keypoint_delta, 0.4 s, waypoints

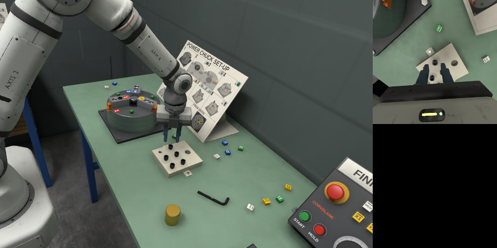R 14 543 674, 1 100 0, 100 -1 4, 30. Base. Camera 1474, 7 58 81, 99 -12 0

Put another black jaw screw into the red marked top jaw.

R500526500504500500496500500
